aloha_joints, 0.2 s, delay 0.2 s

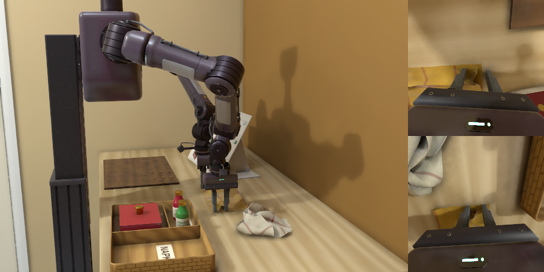R joints 73 25 -123 91 -50 -17 67, 382 -115 15, 0 0 -100, -100 4 0, 28. L joints 74 32 -123 94 -49 -17 139, 383 156 19, 0 0 -100, 20 98 0, 46. Torso joints 849. Base. Camera 5 -1583 573, 21 96 -20, 98 -22 -1
[1.294, 0.559, -2.154, 1.648, -0.851, -0.289, 2.422, 0.42, 1.271, 0.437, -2.139, 1.595, -0.876, -0.289, 1.175, 0.25, 0.849, 0.000, 0.000, 0.000]

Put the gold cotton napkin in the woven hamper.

[1.297, 0.578, -2.157, 1.648, -0.844, -0.283, 2.402, 0.42, 1.269, 0.440, -2.139, 1.608, -0.877, -0.298, 1.183, 0.25, 0.849, 0.000, 0.000, 0.000]
